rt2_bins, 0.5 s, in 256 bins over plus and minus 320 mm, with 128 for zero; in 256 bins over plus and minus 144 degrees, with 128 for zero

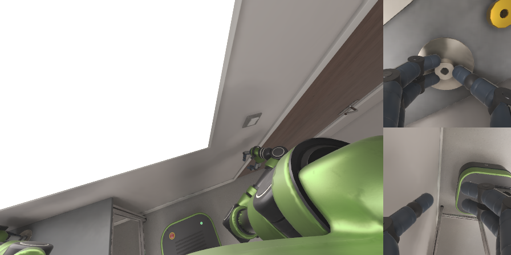R 317 -465 927, 7 14 -99, -98 -18 -9, 32, tips 0 -25 146, 12 24 146, -12 24 146. L 372 808 819, -5 0 -100, 62 78 -3, 13, tips 0 15 144, 12 -16 147, -12 -15 146. Base. Camera 104 -25 1679, 61 -21 -77, -32 -95 0

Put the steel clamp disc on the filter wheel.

0 128 128 128 128 128 128 189 128 128 128 128 128 128 128 128 128 126 119 145 128 128 126 255 128 128 128 128 128 128 128 128 128 128 128 128
